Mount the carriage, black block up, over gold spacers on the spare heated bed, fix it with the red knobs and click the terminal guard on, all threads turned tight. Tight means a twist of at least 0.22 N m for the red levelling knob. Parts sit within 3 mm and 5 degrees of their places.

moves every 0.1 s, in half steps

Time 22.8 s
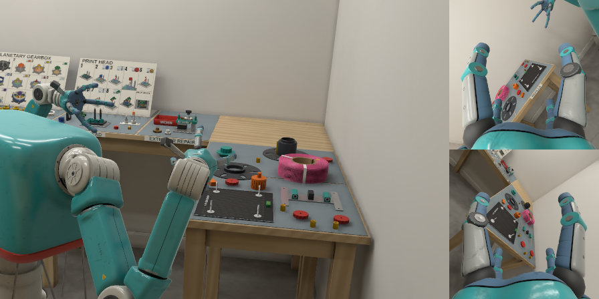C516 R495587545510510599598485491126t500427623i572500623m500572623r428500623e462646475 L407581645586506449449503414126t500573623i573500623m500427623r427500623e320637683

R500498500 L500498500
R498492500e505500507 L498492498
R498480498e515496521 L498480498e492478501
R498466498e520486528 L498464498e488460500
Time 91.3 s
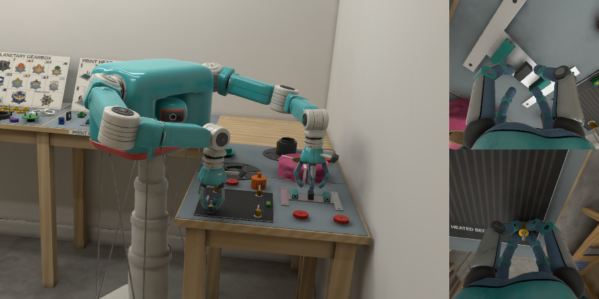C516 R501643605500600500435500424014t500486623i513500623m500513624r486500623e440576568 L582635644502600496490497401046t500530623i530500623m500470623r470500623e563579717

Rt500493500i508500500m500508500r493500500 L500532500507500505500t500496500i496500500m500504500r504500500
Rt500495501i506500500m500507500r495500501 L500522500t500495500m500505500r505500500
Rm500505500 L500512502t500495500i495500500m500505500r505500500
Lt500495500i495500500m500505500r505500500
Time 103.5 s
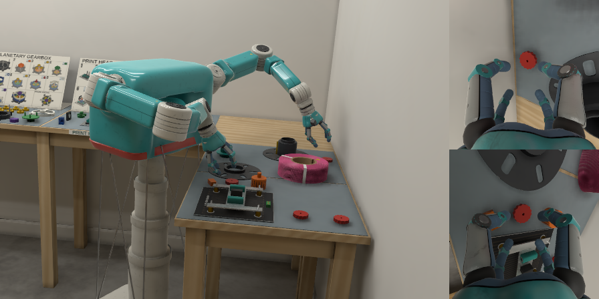C516 R511630666546588512570473434062t500462624i537500623m500538623r462500623e472575590 L610626753549587499435536433061t500537623i538500623m500463623r462500623e547552810

L498520500
L498510500
hold
hold
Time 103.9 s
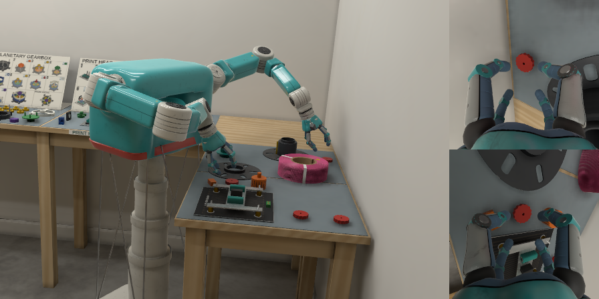C516 R511630666546588512570473434062t500462624i537500623m500538623r462500623e472575590 L610629753549587499435536433061t500537623i538500623m500463623r462500623e547553810

hold
R502492502497500504500 L502492500501500504500
R508488503496500512500e514476514 L508488499500500512500
R517490507495500519500 L518490499500502522500
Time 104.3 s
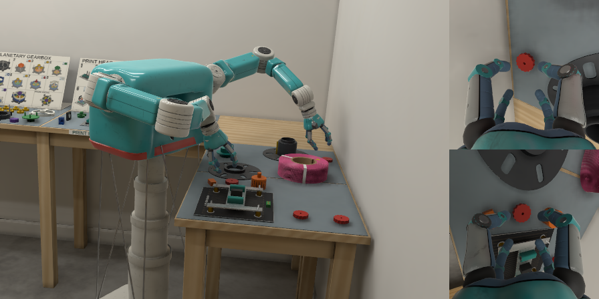C516 R512629667540591510571476434062t500462624i537500623m500538623r462500623e473573591 L611628753543590499433532433061t500537623i538500623m500463623r462500623e548553809

R524496512493500527500 L525496498501504531500e529514474
R526512513492500533500 L527512496502504535500
R525530510492500535500 L525528496502504537500
R517540507490500535500 L516542499500504536500
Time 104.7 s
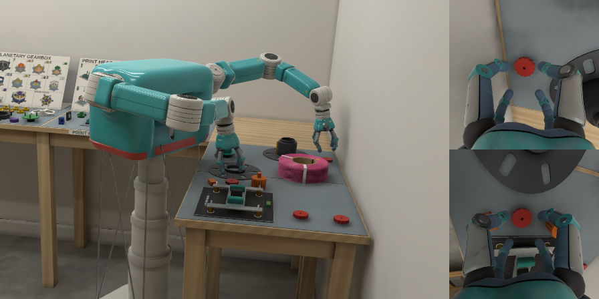C516 R517633669516599504575490435062t500462624i537500623m500538623r462500623e480571599 L616633752518598500425514436061t500537623i538500623m500463623r462500623e555559803

R509544506491500531500t500505500i496500500m500496500r504500500 L510544500500504535500t500496500i496500500m500504499r503500500
R504542503494500523500t500506500i495500500m500495500r505500500 L504540501500502526500i495500500m500505500r504500500
R502538500495500515500t500506500m500495500r505500500 L502536500501502516500t500496500m500505500
R500524500497500508500t500506500i495500500m500495500r505500500 L500526502501502508500t500496500i495500500m500504500r504500500
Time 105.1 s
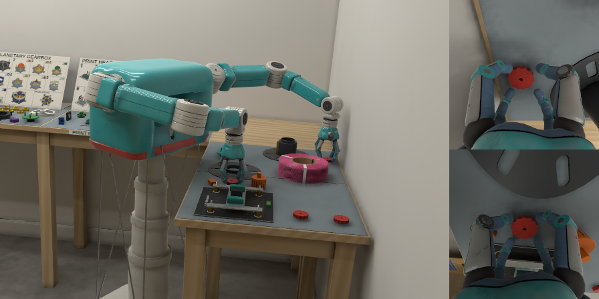C516 R518642669500600500576500435051t500468624i533500623m500533623r467500623e483575606 L617642752500600500422500437053t500533623i533500623m500467623r466500623e561567795

R498514502t500506500i496500500m500495500r505500500 L498514502t500496500i495500500m500505500r504500500
Rt500506500i496500500m500495500r505500500 L498506502t500496500m500505500r504500500
Rt500506500i496500500m500495500r505500500 Lt500496500i495500500m500505500r504500500
R500498500t500501500i496500501m500499500r505500500 Lt500496500i495500500m500505500r504500500
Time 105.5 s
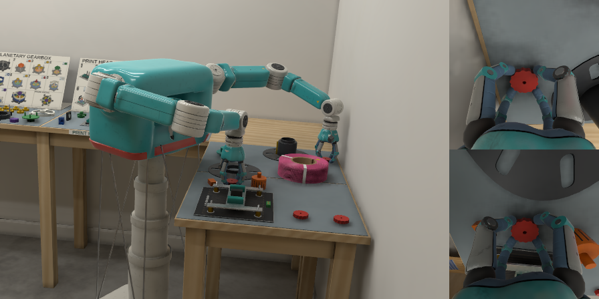C516 R518644669500600499576500435043t500474624i529500623m500530624r472500623e483577607 L617644752500600500422500438044t500529623i529500623m500472623r470500623e562568794

Ri498500500r505500500 Lt500496500m500505500r504500500
Rt500508497i492500497m500489497r509500497 Lt500501500i501500500m500499500r504500500
R500496502t500516494i483500493m500480493r518500493 L500496500t500499500i498500499m500503499r501500500
R500490502t500520491i475500488m500473488r525500488 L500490500t500492497i488500496m500512495r509500497
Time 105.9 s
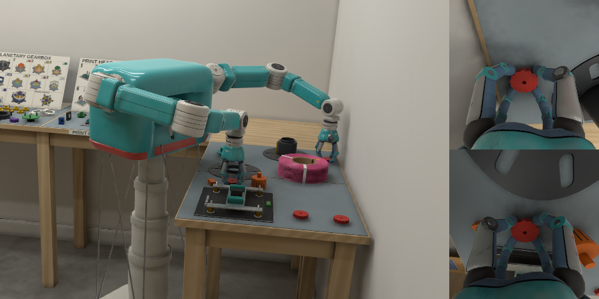C516 R518644669500600500576500435040t500475623i527500623m500528623r474500623e483577607 L617643752500600500422500438042t500528623i528500623m500473623r472500623e562568794

R498480502i476500489 L498480500t500485494i479500491m500521491r518500493
R498468500 L498466502t500482492i475500488m500525488r524500489
R498458500 L498456502i476500489
R498454502 L500454500
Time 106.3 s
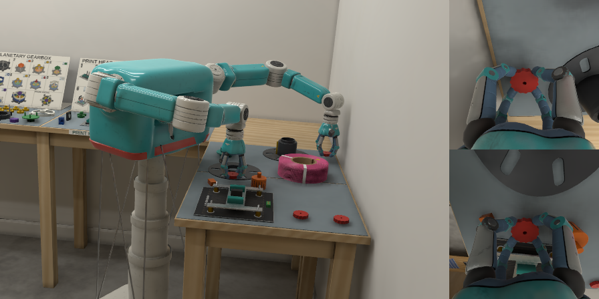C516 R518637669500600500576500435039t500476623i527500622m500528623r474500623e484573607 L617636752500600500422500438039t500526622i526500622m500474622r474500622e561565795

R498460502 L500458500r522500490
R500474502 L498474500
hold
hold
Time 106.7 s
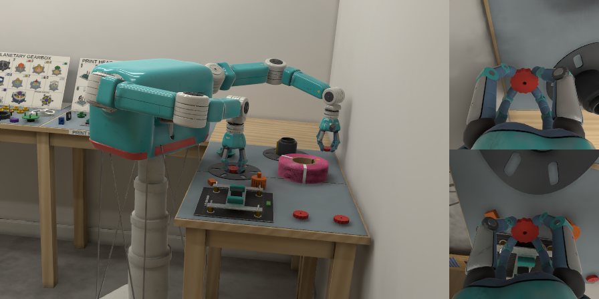C516 R518633669500600499576500435039t500476623i527500622m500528623r474500623e484570606 L617632752500600500422500438039t500526622i526500622m500474622r474500622e561563796

R498498500
R498496498
R499488492501496496500
R503480482499492492500
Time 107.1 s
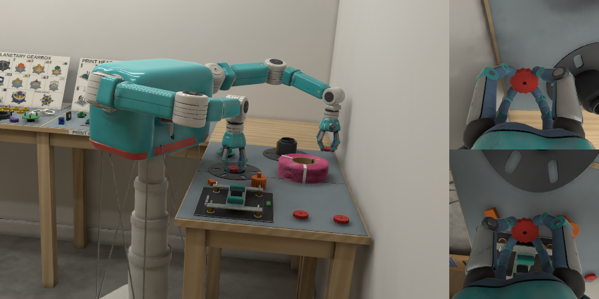C516 R518631668502600500578498437039t500476623i527500622m500528623r474500623e483569605 L617632752500600500422500438039t500526622i526500622m500474622r474500622e561563796

R511470459498486486500
R517462436497478479500
R520466416498474477500
R525474403495474479500
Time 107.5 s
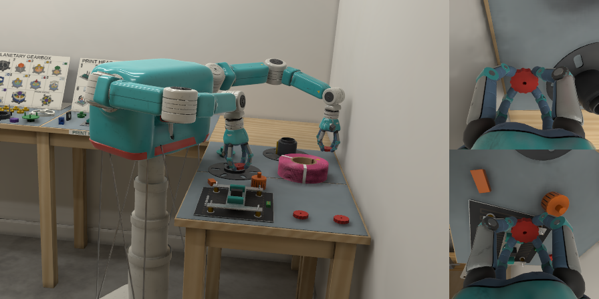C516 R522625655515599499585487448039t500476623i527500622m500528623r474500623e476565594 L617632752500600500422500438039t500526622i526500622m500474622r474500622e561563796

R527484397494474485500
R528488395493472491500
R530494395492472499500
R529498397493472507500
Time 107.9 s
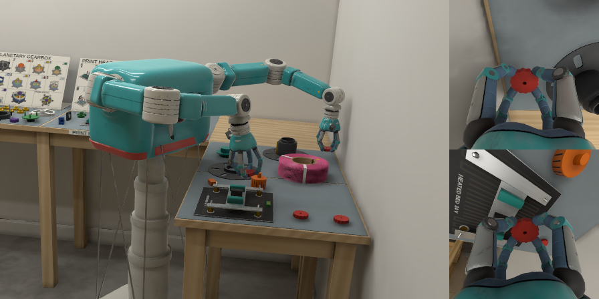C516 R528623632522598499592479467039t500476623i527500622m500528623r474500623e465563582 L617632752500600500422500438039t500526622i526500622m500474622r474500622e561563796

R530504395494472513500
R529510399495472517500
R527520409496474522500
R523526425498476522500
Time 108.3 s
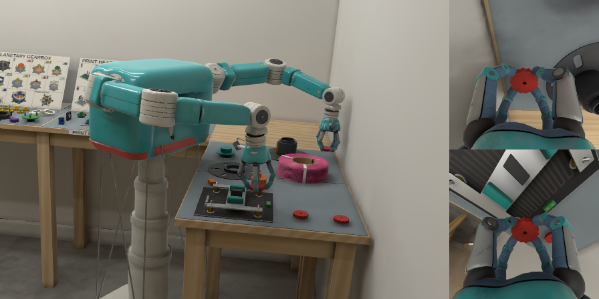C516 R535627608507600500599493489039t500476623i527500622m500528623r474500623e464564581 L617632752500600500422500438039t500526622i526500622m500474622r474500622e561563796

R515522448499482516500
R509516469498488510500
R502508488499494506500
hold
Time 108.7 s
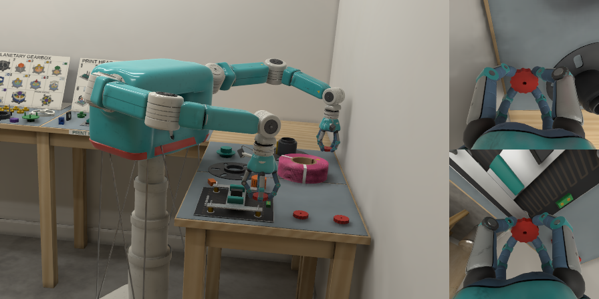C516 R537631602499600500600501497039t500476623i527500622m500528623r474500623e467567584 L617632752500600500422500438039t500526622i526500622m500474622r474500622e561563796

hold
hold
R498502500
R496506499
R496510499
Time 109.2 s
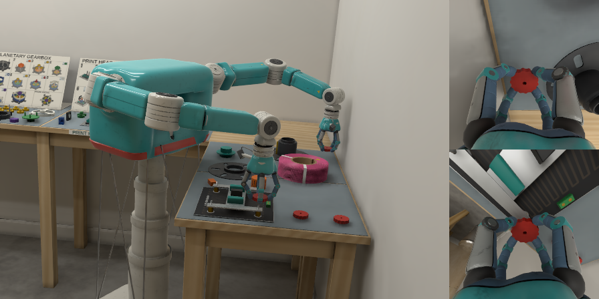C516 R536632602500600500600500497039t500476623i527500622m500528623r474500623e467568584 L617632752500600500422500437039t500526622i526500622m500474622r474500622e561563796

R496512499 Lm501524489r523500489
R498514502
R498512502
R498508500
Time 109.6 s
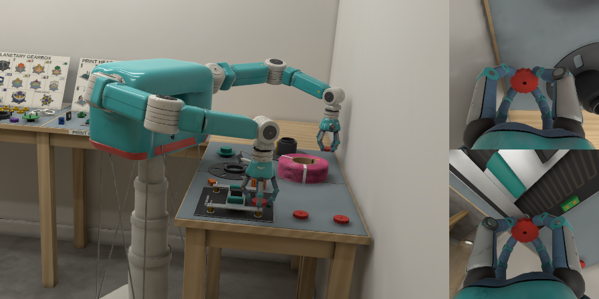C516 R536635602500600500600500497039t500476623i527500622m500528623r474500623e467569584 L617632752500600500422500438039t500526622i526500622m500474622r474500622e561563796

R498504500
hold
hold
hold
L500488502
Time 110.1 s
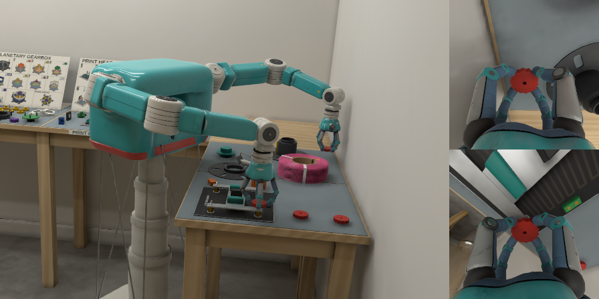C516 R536636602500600500600500497039t500476623i527500622m500528623r474500623e467570584 L617632752500600500422500438039t500526622i526500622m500474622r474500622e561563796

L498476502
L494460497500496498500
R498498502 L489450492498492498500
L474454475497482495500
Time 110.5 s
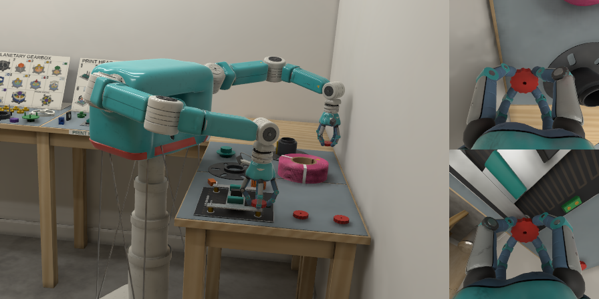C516 R536636602500600500600500497039t500476623i527500622m500528623r474500623e467570584 L616625751501600499424500435039t500526622i526500622m500474622r474500622e560560797

L454466458493468493500
L437480443491456492500
L426490433487448492500
L423496428485444491500
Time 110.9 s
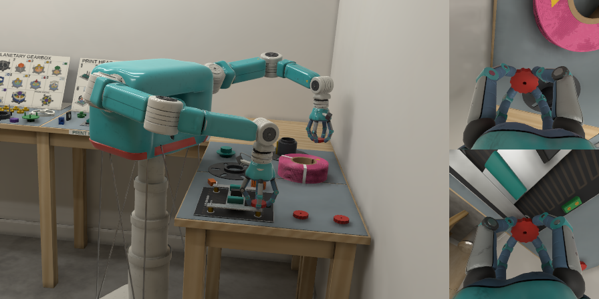C516 R536636602500600500600500497039t500476623i527500622m500528623r474500623e467570584 L603620739507600494447499415039t500526622i526500622m500474622r474500622e557557800

L423498428485442493500i477501490m501524490e498490500
L421498426485442495500
L421498426485442495500
R500496500 L421498426484444497500m501524489r523501489
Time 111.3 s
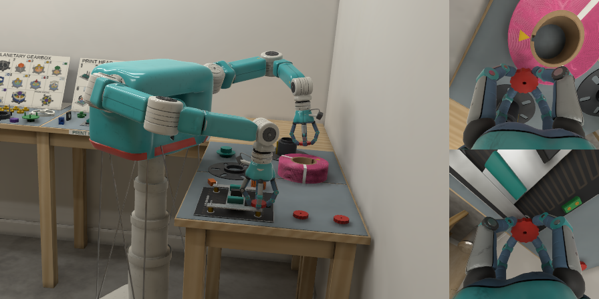C516 R536636602500600500600500497039t500476623i527500622m500528623r474500623e467570584 L587620723516598488486490401039t500526622i526500622m500474623r474500622e558556799

L423498426484444501500
L423498426483444503500
L423500426485442506500i477501490m501524489r523501489
L423500426487442506500i477501490m501524489r523501489
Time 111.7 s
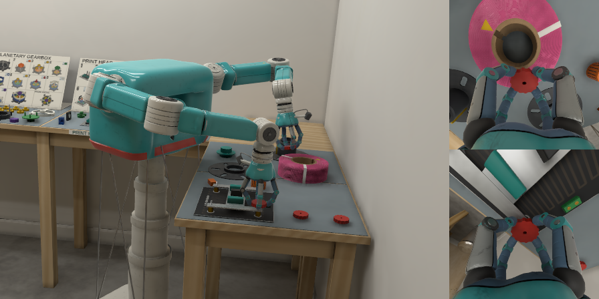C516 R536636602500600500600500497039t500476623i527500622m500528623r474500623e467570584 L569621707519597484527479406039t500526622i526500623m500474623r474500622e565562788

L423498426487444508500i477501490m501524489r523501489e538528409
L423498426488444510500i477501490m501524489r523501489
L421500426490444511500i477501490m501524489r523501489
L421500426490444511500i477501490m501524489r523501489
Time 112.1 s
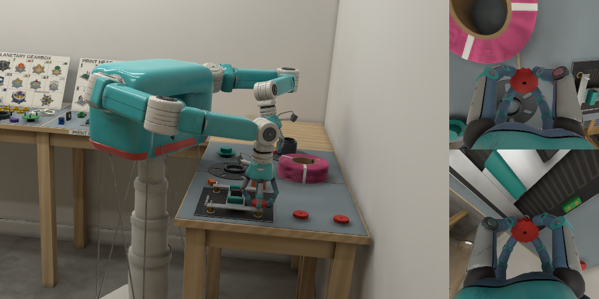C516 R536636602500600500600500497039t500476623i527500622m500528623r474500623e467570584 L552621691519597484564475427039t500526622i526500623m500474623r474500622e572569765

L424500424492444513500i477501490m502524489r523501489
L423500426493442515500i477501490m502524489r523501489
L423500426495442515500i477501490m502524489r523501489
L423502426497444516500i476501490m502524489r523501489
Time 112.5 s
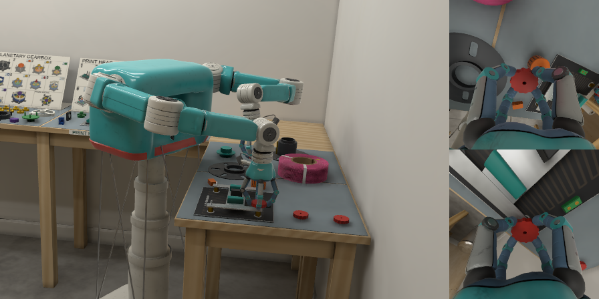C516 R536636602500600500600500497039t500476623i527500622m500528623r474500623e467570584 L535622674515598487590481462039t500526622i526500623m500474623r474500622e571575739

Rt500517492i477501490m501474488r524501488 L423502426499444516500i476501490m502524489r523501489
L423504426501444516500i476501489m502524489r523501489e457514393
L423504426504444515500i476501489m502524489r523501489
Ri477501490m501474488r524501488 L427508429506446515500i476501489m502524489r523501489
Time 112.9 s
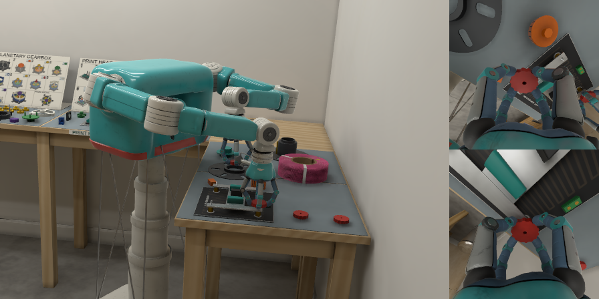C516 R536636602500600500600500497039t500476623i527500622m500528623r474500623e467570584 L521623660508599493600491497039t500526622i526500623m500474623r474500622e562579716

Ri477501490m501474488r524501488 L432514434506448513500i476501489m502524489r523501489
Ri477501490m501474488r524501488 L447520451505460509500i476501489m502524489r523501489
Ri477501490m501474488r524501488 L465524468503474507500i476501489m502524489r523501489
Ri477501490m501474488r524501488 L482520485501486504500i476501489m502524489r523501489
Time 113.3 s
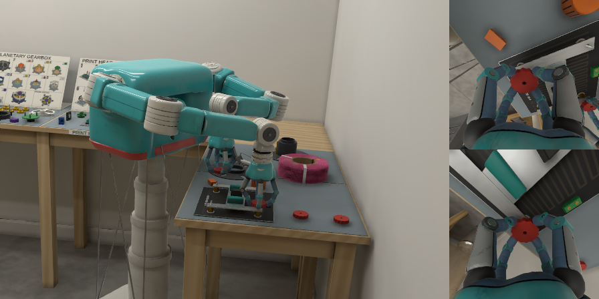C516 R536636602500600500600500497039t500476623i527500622m500528623r474500623e467570584 L507628647501600500595499532039t500526622i526500623m500474623r474500622e552583703

Ri477501490m501474488r524501488 L492512497i476501489m502524489r523501489
Ri477501490m501474488r524501488 L498504500i476501489m502524489r523501489
Ri477501490m501474488r524501488 Li476501489m502524489r523501489
Ri477501490m501474488r524501488 Li476501489m502524489r523501489
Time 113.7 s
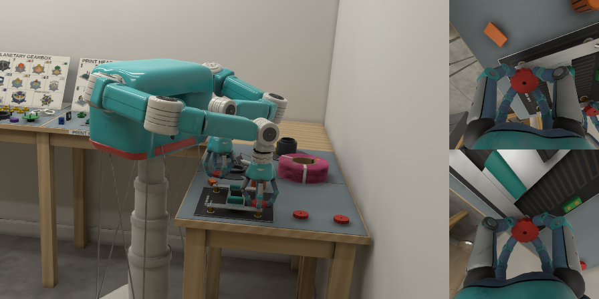C516 R536636602500600500600500497039t500476623i527500622m500528623r474500623e467570584 L506630647500600500594500534039t500526622i526500623m500474623r474500622e551584703

Ri477501490m502474488r524501488 Li476501489m502524489r523501489
Ri477501490m502474488r524501488 L500498502i476501489m502524489r523501489
Ri477501490m502474488r524501488 L497502504i476501489m502524489r523501489
Ri477501490m502474488r524501488 L495506503i476501489m502524489r523501489
Ri477501490m502474488r524501488 L493510503i476501489m502524489r523501489
Ri477501490m502474488r524501488 L493514503i476501489m502524489r523501489
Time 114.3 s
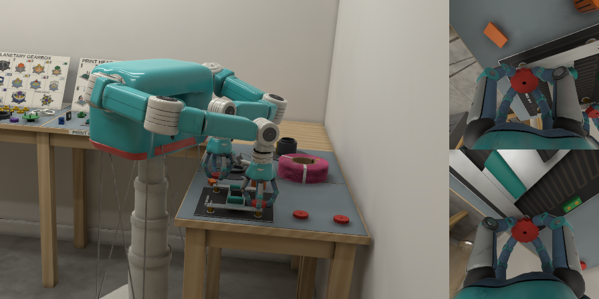C516 R536636602500600500600500497039t500476623i527500622m500528623r474500623e467570584 L506631647500600500594500534039t500526622i526500623m500474623r474500622e551585703

Ri477501490m502474488r524501488 L495514503i476501489m502524489r523501489
Ri477501490m502474488r524501488 L498512502i476501489m502524489r523501489
Ri477501490m502474488r524501488 L498508502i476501489m502524489r523501489
Ri477501490m502474488r524501488 L498504502i476501489m502524489r523501489
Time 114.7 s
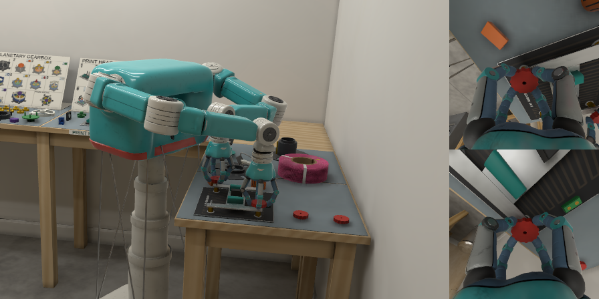C516 R536636602500600500600500497039t500476623i527500622m500528623r474500623e467570584 L505635647500600500594500534039t500526622i526500623m500474623r474500622e551587703

Ri477501490m502474488r524501488 Li476501489m502524489r523501489
Ri477501490m502474488r524501488 Li476501489m502524489r523501489
Ri477501490m502474488r524501488 L500498500i476501489m502524489r523501489
Ri477501490m502474488r524501488 Lt500484493i476501489m502524489r523501489
Ri477501490m502474488r524501488 Li476501489m502524489r523501489
R500502502i477501490m502474488r524501488 L498502502i476501489m503524489r523501489
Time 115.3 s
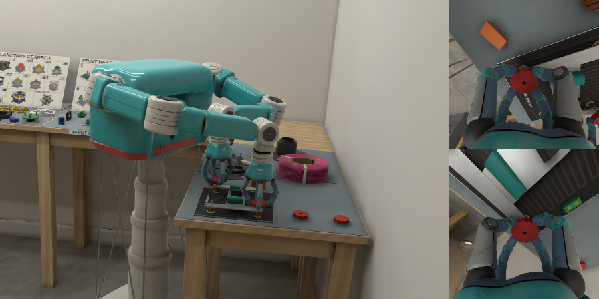C516 R536636602500600500600500497039t500476623i527500622m500528623r474500623e467570584 L505635647500600500594500534039t500526622i526500623m500474623r474500622e551587703

R499506504500508500500i477501490m502474488r524501488 L500506502500508500500i476501489m503524489r523501489
R500504502500546500500i477501490m502475488r524501488 L500504502500544500500i476501489m503524489r523501489
R500500502500584498500i477501490m502475489r524501488 L500500502500584500500i476501489m503524489r523501489
R500500502500604498500i477501490m502475489r524501488 L500498502500604500500i476501489m503524489r523501489
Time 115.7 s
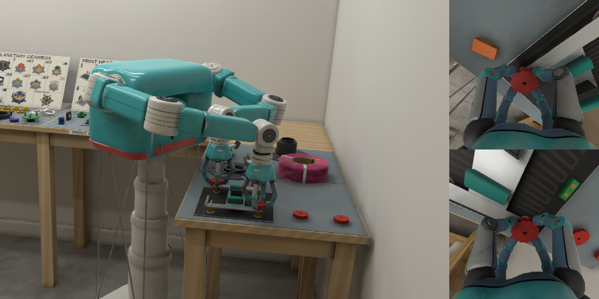C516 R536637602500600500594500465039t500475623i527500622m500528623r474500623e467571584 L505636647500600500600500502039t500526622i526500623m500474623r474500622e551586703

R500498502500608500500i477501490m502475489r524501488 L500498502500608500500i476501489m503524489r523501489
R500498500500608500500i477501490m502475489r524501488 L500498502500608500500i476501489m503524489r523501489
R500500500500608498500i477501490m502475489r524501488 L500498502500606500500i476501489m503524489r523501489
R500500500500610498500i477501490m502475489r524501488 L500498502500608500500i476501489m503524489r523501489
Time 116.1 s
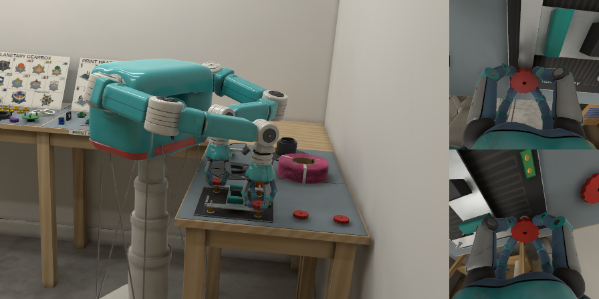C516 R536637603500600500529500404039t500475623i527500622m500528623r475500623e467570584 L505636647500600500563500422039t500526622i526500623m500474623r474500622e552582703

R500498498502608500500i477501490m502475489r524501488 L500498502500606500500i476501489m503524489r523501489
R498498498502606500500m502475488 L500498500500606500500i476501489m503524489r523501489
R498500498500608500500m502475488 L498498500500608500500i476501489m503524489r523501489
R498500498500610500500m502475488 L498498502500608500500i476501489m503524489r523501489
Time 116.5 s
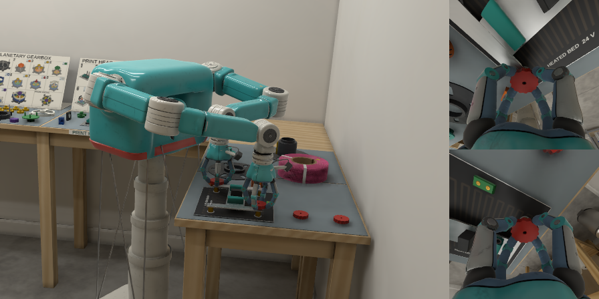C516 R536637603500600500451500413039t500475623i527500622m500528623r475500623e467571584 L505636647500600500488500401039t500526622i526500623m500474623r474500622e553579702

R496498497500608500500m502475489 L498498502500606500500i476501489m503524489r523501489
R496498499500608500500m503475489 L498498502500608500500i476501489m503524489r523501489
R496500499500608500500m503476489 L498498502500608500500i476501489m503524489r523501489
R496500499500610500500m503476489 L498498502502608500500i476501489m503524489r523501489
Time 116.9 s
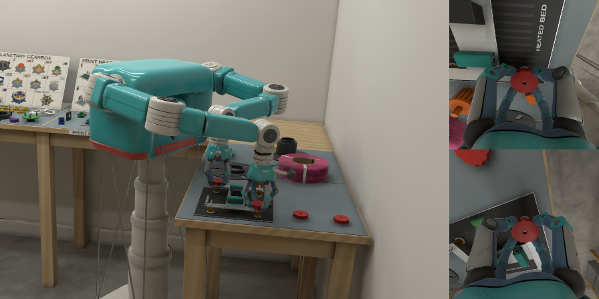C516 R537637602500600500403500475039t500475623i527500622m500528623r475500623e467571584 L505636647500600500420500440039t500526622i526500623m500474623r474500622e553576702

R494498499500608500500m503476489 L498498502502606500500i476501489m503524489r523501489
R494498499500608500500m503476489 L498498502500606500500i476502489m503524489r523501489
R494500501500608500500m503476489 L498498502500608500500i476502489m503524489r523502489
R496500501500608500500m503476489 L498498502500608500500i476502489m503524489r523502489
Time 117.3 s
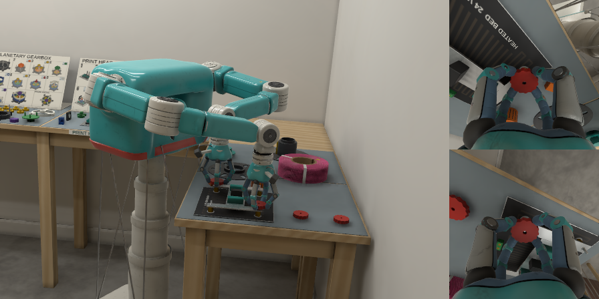C516 R537637602500600500411500545039t500475623i527500622m500527623r475500623e467570584 L505636647500600500400500506039t500526622i526500623m500474623r474500622e553573701

R496498501502608500500m503476489 L498498502500606500500i476502489m503524489r523502489
R495498503502608500500m503476489 L498498502500606500500i476502489m503524489r523502489
R495500503502608500500m503476489 L498498502502608500500i476502489m503524489r523502489
R495498503500608500500m503476489 L498498502502608500500i476502489m503524489r523502489
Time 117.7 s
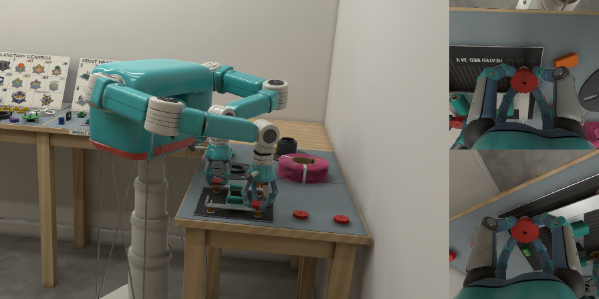C516 R536637602500600500480500598039t500475623i527500622m500528623r474500623e467571584 L505636647500600500442500582039t500526622i526500623m500474623r474500622e553572701

R495498503500608500500m503476489 L498498502500608500500i476502488m503524489r523502489
R497500504502610500500m503476489 L500498502500608500500i476502488m503524489r523502489
R497500504502610500500t500514495i482500493m502481493r518500492e504494503 L500498502500608500500t500488495i481501492m503519492r518501492
R497498506502608500500t500505499i494500498m501493498r507500498 L500498502500608500500t500496499i493500498m501507498r506500498
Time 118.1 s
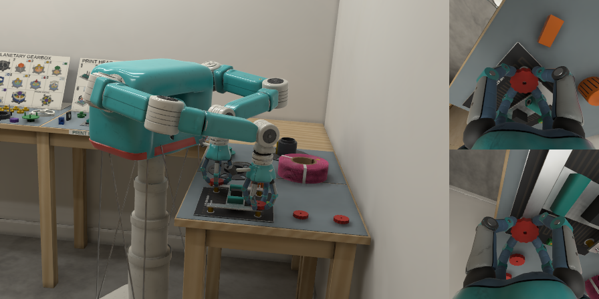C516 R536637602500600500549500587039t500475623i527500622m500528623r474500623e467570584 L505636647500600500509500600039t500526622i526500623m500474623r474500622e553570701

R499498504500600500500t500499500i501500500m500501500r499500500 L500498502500600500500t500501500i501500500m500499500r499500500
R499500504500564500500t500498500i502500500m500502500r498500500 L500498502500564498500t500502500i502500500m500498500r498500500
Rt500497500i503500500m500503500r497500500 Lt500503500i503500500m500497500r497500500
Rt500496500i504500500m500504500r497500500 L498500502500504500500t500504500i503500500m500497500r496500500
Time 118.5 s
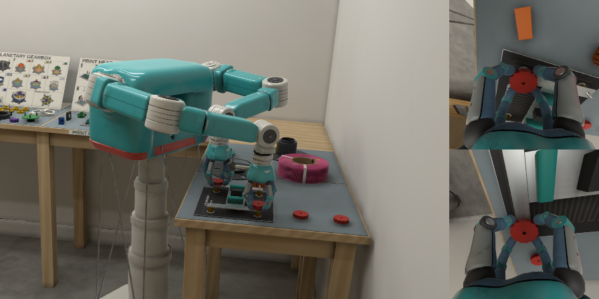C516 R536638602499600500584501554046t500472624i530500623m500531623r471500623e467569584 L505637647500600500554500584045t500529623i529500623m500471623r471500622e553569701

Rt500493499i505500500m500504500r495500500 Li505500500m500494500
Rt500495499i503500500m500502500 Lt500503501m500496500r497500501
Rm500501500
hold
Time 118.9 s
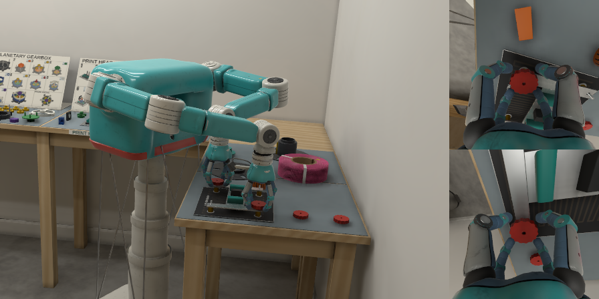C516 R536638602500600500584501554054t500466623i533500623m500533623r467500623e468569584 L505637647500600500555500584053t500533624i533500623m500467623r467500623e553570701

R498496502500476498500 L498496500500474500500t500501500r499500500
R498496502500432500500 L498496500500432500500e502510502
R498496500498402500500 L498498502500402500500
R500496500498392500500 L500498502500392500500
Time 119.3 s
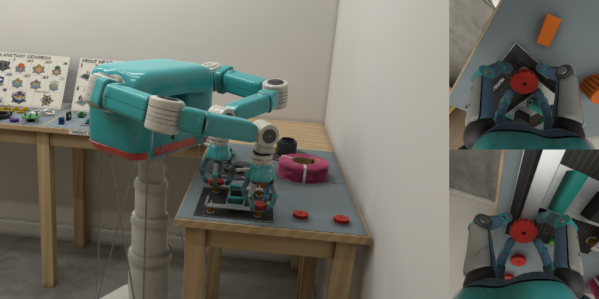C516 R536637602500600500544500590054t500466623i533500623m500533623r467500623e467570584 L505637647500600500504500600054t500534623i534500623m500466623r467500623e553571701

R500496500500390500500 L500496502500390498500
R498498502500390500500 L500496502500390498500
R498498502498390500500 L498498500498390500500
R498498502498390500500 L500498500498390500500
